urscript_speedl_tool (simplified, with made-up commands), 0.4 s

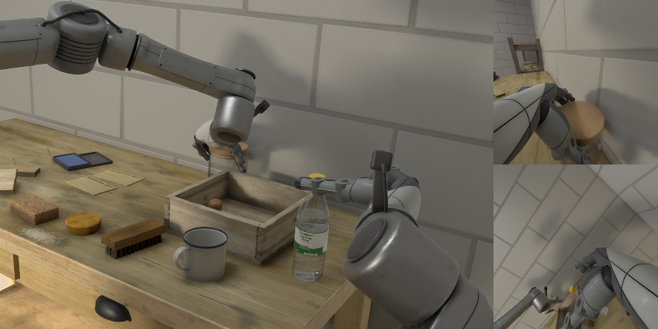R 140 238 680, -50 4 86, 86 6 50, 104, tips 9 -10 133, 25 112 135, 7 113 135, -11 113 131. L -24 412 1273, 28 80 54, 74 18 -65, 97, tips 9 6 133, 25 -118 131, 7 -97 136, -12 -90 132. Camera 488, 2 32 95, 100 -6 0

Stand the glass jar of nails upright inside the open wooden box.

right: speedl(in_tool([-0.001, 0.002, 0.001, 0.00, 0.00, 0.00]), a=5)
right: rq_move(0)
right: set_thumb([0.000, 0.000, 0.000])
right: set_index([0.000, 0.000, 0.000])
right: set_middle([0.000, 0.000, 0.000])
right: set_ring([0.000, 0.000, 0.000])
left: speedl(in_tool([0.043, -0.010, -0.091, -0.06, 0.02, 0.07]), a=5)
left: rq_move(52)
left: set_thumb([0.000, 0.000, 0.000])
left: set_index([0.000, 0.000, 0.000])
left: set_middle([0.000, 0.000, 0.000])
left: set_ring([0.000, 0.000, 0.000])
